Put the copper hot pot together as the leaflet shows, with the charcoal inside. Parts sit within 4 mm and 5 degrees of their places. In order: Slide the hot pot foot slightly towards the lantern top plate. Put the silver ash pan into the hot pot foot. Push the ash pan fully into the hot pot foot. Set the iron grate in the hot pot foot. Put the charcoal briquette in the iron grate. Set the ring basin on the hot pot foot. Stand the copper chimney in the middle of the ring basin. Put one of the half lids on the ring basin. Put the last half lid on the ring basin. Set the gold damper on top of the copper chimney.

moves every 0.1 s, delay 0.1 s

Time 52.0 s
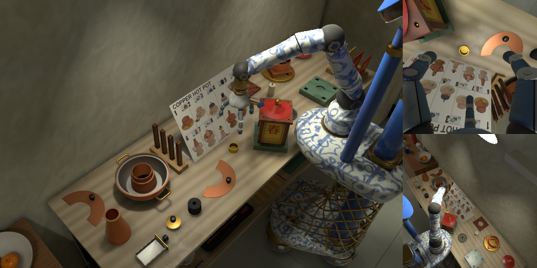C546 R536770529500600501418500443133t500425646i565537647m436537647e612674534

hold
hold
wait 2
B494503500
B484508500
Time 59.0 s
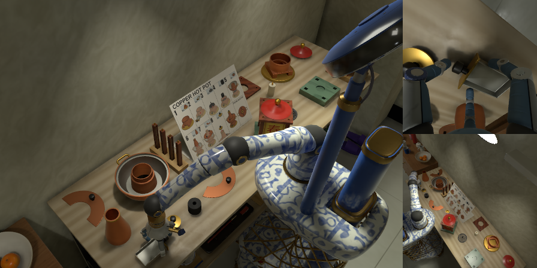C546 R459825417499600499430499429078t500453647i541523647m459523647e526725448

Rt500505500i500501500m505498500
Rt500505500i500501500m500501500
Rt500503499i496498499m504499499
R500500500t500508498i487492498m512493498
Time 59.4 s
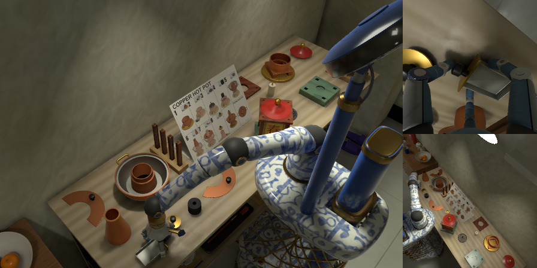C546 R459826417499600499430499429074t500458647i541524647m460523647e526726448

Rt500513497i480488495m520488495
Rt500515496i478488494m522488494
hold
R500498500
R501491501
R502482503500501500500
R506471509500504500500
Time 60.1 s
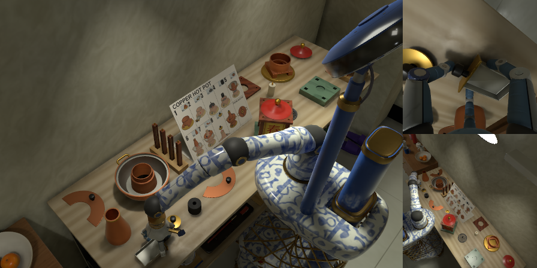C546 R459825417499600499430499429069t500460646i538521646m462521646e526725448

R511464517500507500500e513461507
R519465529500510500500t500513497i478490494m521490494e517453512
R524471539500514499500e520452517
R527477544499516499500e521456519
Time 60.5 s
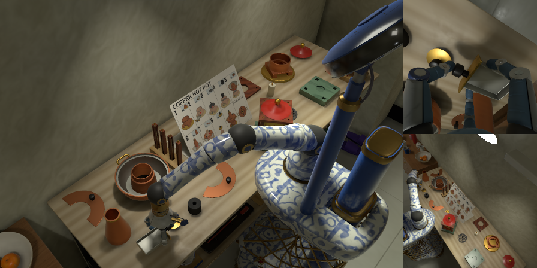C546 R463812424498600499423498436069t500460646i538521646m462521646e531710451

R528480546500517499500e522460520
R529481546500517499500i478491494m522491494e522465521
R529482546500517499500e523468520
R527484544500516499500
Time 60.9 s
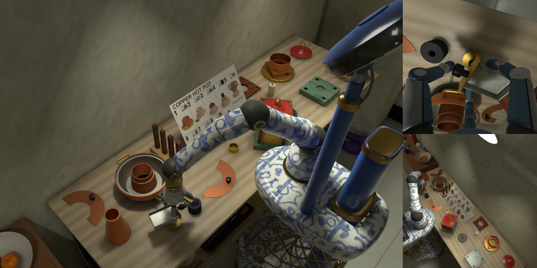C546 R473804440498600499412498453069t500460646i538521646m462521646e540692459

R524486539500514499500
R518489529500511499500
R512492519500507499500
R506496509i477491494
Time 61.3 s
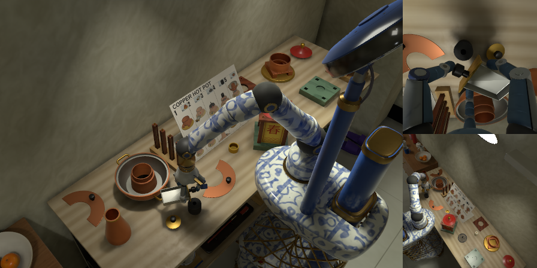C546 R484798457498600498404498474069t500461646i538521646m462521646e549683466

hold
hold
hold
B496498500
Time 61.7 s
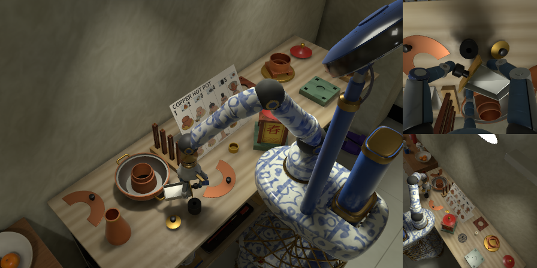C546 R487796461499600498403499477068t500461646i538522646m462521646e550681467

B485493500
Ri477492494m523492494 B473487501
B466484501
B469485501
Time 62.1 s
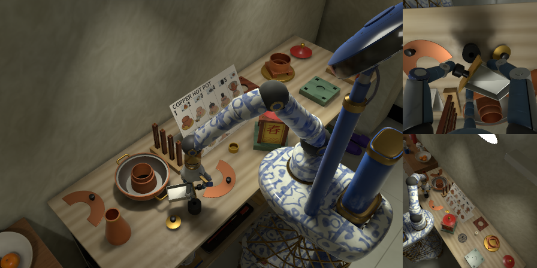C546 R492796459500600498403499477068t500461646i538522646m462521646e556682465

B482491500
B494493500
B501488500
B501476500
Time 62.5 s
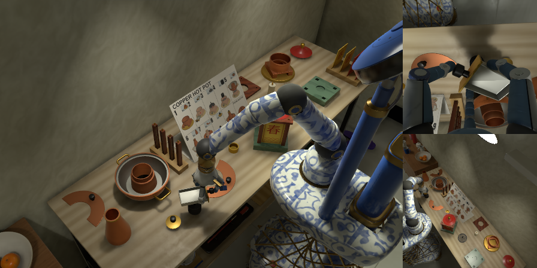C546 R502796455499600499403499477068t500461646i538522646m462521646e566681462

B500464500
Rt500511498i477493495m523492494 B500453500
B500446500
B500442500
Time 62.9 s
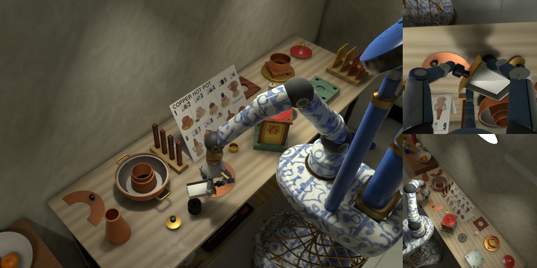C546 R512796465499600499403499477068t500461646i538522646m462522646e575682472

Ri476492494m523492494 B500442501
B500442501
B500447500
B500454500
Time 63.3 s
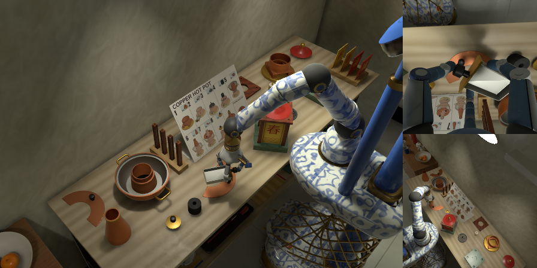C546 R527796480499600498403499477069t500461646i538523646m462522646e592682490

B500464500
B500476500
B500488500
B504495500
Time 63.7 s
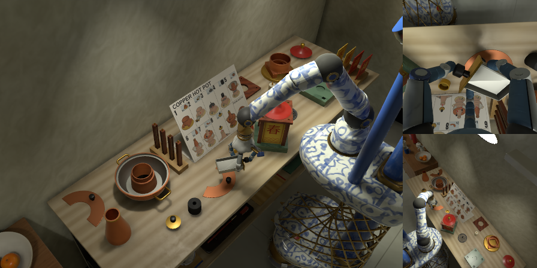C546 R541796494499600498403499477069t500461646i538523646m462522646e604681501

B514494500
B524489501
B530485501
B528485500
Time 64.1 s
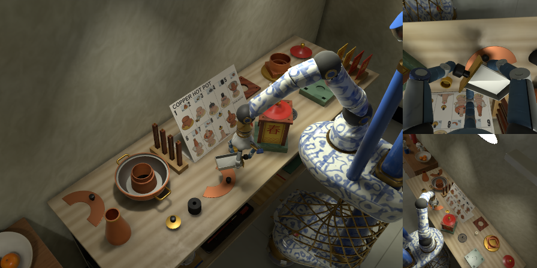C546 R540796498499600499403499477069t500461646i538523646m462522646e602682507

B520490500
B509496500
Rt500509498i476493494m523493494
hold
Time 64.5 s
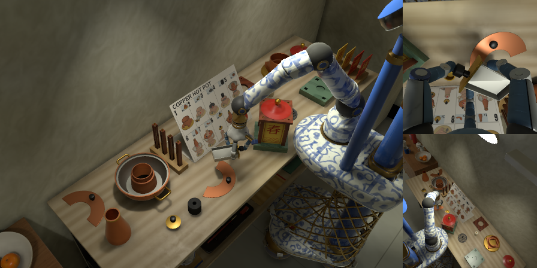C546 R536796509499600498403499477069t500462646i538523646m462522646e599682516

hold
hold
hold
R500498501
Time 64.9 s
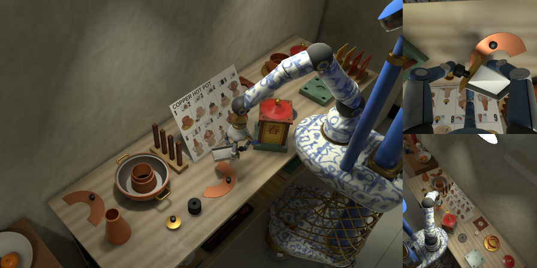C546 R536796509499600498403499477069t500462646i538523646m462522646e599682516

R501494509500502500500
R502489518500506500500
R503482532500510500500
R503475543500513500500
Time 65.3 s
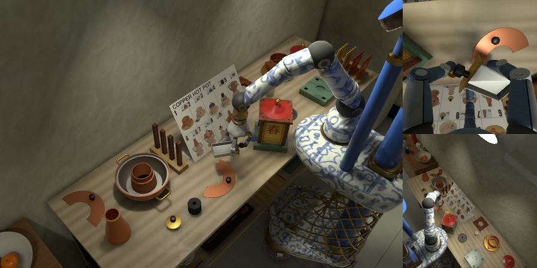C546 R536793514499600498402499482069t500462646i538523646m462522646e601680517

R504471550500514500500
R505469553500515499500
R508470553500516499500t500508498m524494494
R511470554500517499500
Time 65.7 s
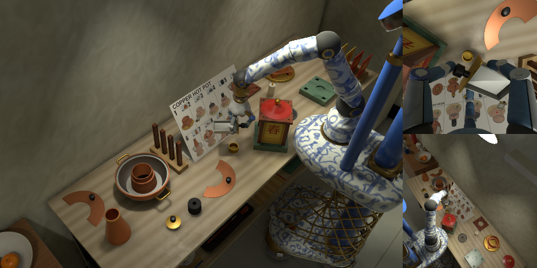C546 R538781535499600498400499504069t500462646i538523646m462522646e607676525

R517473553500516500500
R521476554500516500500
R525480553500516499500
R527482553500517499500
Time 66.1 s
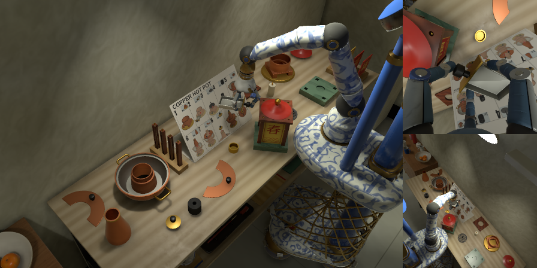C546 R545771555499600498403500524069t500462646i538523646m462523646e614672532

R531486551500517499500
R534491550500516499500
R538501547501516499500i476494494
R541510544501517499500
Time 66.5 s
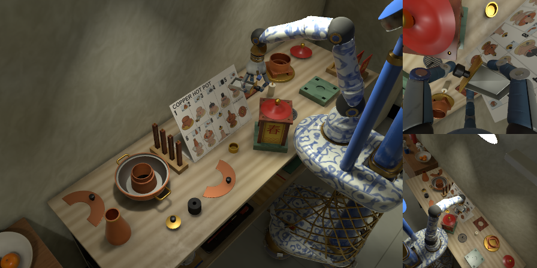C546 R560765580499600497413501550069t500462646i538523646m462523646e620669537

R543517541500517499500e502500509
R543521539500517499500t500507499e497502510
R542523539501517499500
R541523539501516499500
